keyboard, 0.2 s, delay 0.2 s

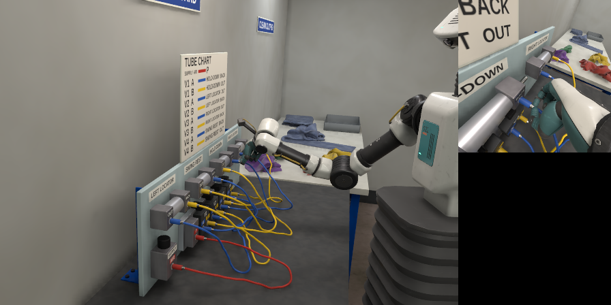R 63 476 1565, -45 89 4, 9 0 100, 0, tips 17 38 106, 19 52 108, 7 45 62, -10 43 56, -22 42 51. Base. Camera 1510, 1 26 96, 100 -3 0

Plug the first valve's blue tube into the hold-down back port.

> a1 f1 w2
